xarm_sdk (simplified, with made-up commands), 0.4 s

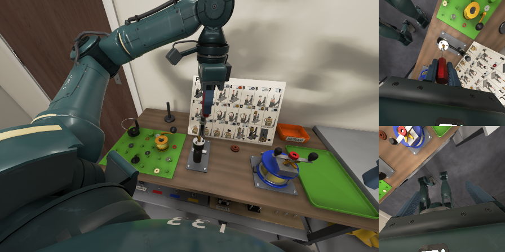R 317 -154 317, 0 0 -100, 0 -100 0, 110. L 381 204 286, 0 0 -100, 78 62 0, 23. Base. Head 37 40. Camera 97 51 482, 61 46 -64, 60 -80 0
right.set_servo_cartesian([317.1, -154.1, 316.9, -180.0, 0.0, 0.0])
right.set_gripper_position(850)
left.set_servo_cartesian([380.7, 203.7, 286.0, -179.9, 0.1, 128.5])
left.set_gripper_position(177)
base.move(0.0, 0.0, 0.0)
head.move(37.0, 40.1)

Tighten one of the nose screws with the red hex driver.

right.set_servo_cartesian([317.1, -154.0, 316.8, -180.0, 0.0, 0.0])
left.set_servo_cartesian([381.1, 204.0, 285.9, -179.9, 0.0, 168.5])
left.set_gripper_position(3)
base.move(0.1, -0.2, 0.0)
head.move(36.9, 40.1)
